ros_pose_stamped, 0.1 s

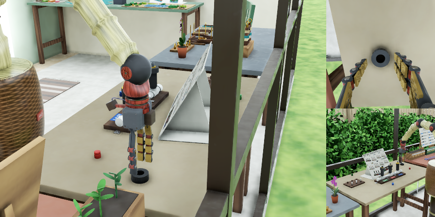R 639 -362 59, 0 0 -100, 27 96 0, 67. Base. Camera 797 -1336 633, -8 92 -38, 100 9 -1
pose: {position: {x: 0.6388, y: -0.3617, z: 0.0585}, orientation: {x: 0.137, y: 0.991, z: -0.002, w: 0.000}}
gripper: {position: 0.0673}
base: {forward: 0.0000, left: 0.0000, turn_left: 0.000}

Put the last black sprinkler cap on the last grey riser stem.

pose: {position: {x: 0.6385, y: -0.3622, z: 0.0449}, orientation: {x: 0.137, y: 0.991, z: -0.002, w: 0.000}}
